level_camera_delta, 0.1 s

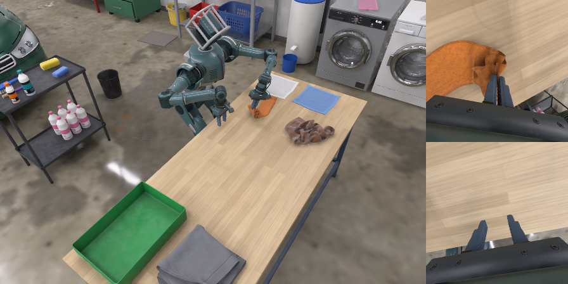R -1 1206 1418, 1 100 0, -59 0 -81, 42. L 211 1290 1652, -29 95 -11, -89 -31 -33, 4. Base. Camera 1350, -3 69 72, 100 4 0

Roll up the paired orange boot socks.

L504500501499497503502 B500500500
